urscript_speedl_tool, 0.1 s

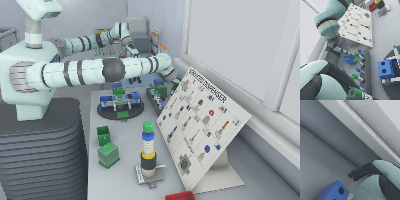R 149 454 926, 0 100 0, 100 0 -5, 79, tips 12 -7 104, 18 83 106, 3 86 105. L -90 348 1104, 0 100 0, -77 0 64, 11, tips 13 -26 104, 18 -50 105, 4 -49 105. Base. Camera 544, 0 45 89, 100 1 0

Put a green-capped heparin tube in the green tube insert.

speedl(in_tool([0.000, 0.000, 0.000, 0.00, 0.00, 0.00]), a=5) # right
rq_move(3) # right
set_thumb([0.000, 0.000, 0.000]) # right
set_index([0.000, 0.000, 0.000]) # right
set_middle([0.000, 0.000, 0.000]) # right
speedl(in_tool([0.208, 0.062, 0.010, 0.02, 0.04, 1.35]), a=5) # left
rq_move(255) # left
set_thumb([0.000, 0.000, 0.000]) # left
set_index([0.000, 0.000, 0.000]) # left
set_middle([0.000, 0.000, 0.000]) # left
set_base([0.000, 0.000, 0.00])
